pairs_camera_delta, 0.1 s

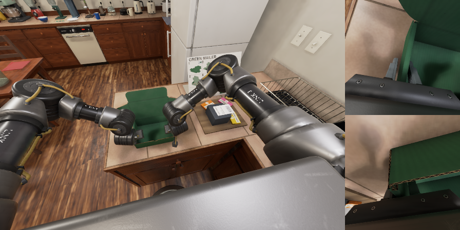R 2 86 718, -10 17 98, -98 17 -13, 26. L -218 122 687, -10 15 98, 97 -18 13, 26. Head -12 52. Camera 645, 0 -61 -79

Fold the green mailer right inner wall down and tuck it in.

R: position x=+1 y=-9 z=-21 rotation rx=+1.2 ry=-0.2 rz=+0.3 | L: position x=+1 y=-9 z=-21 rotation rx=+0.3 ry=-0.1 rz=+0.0
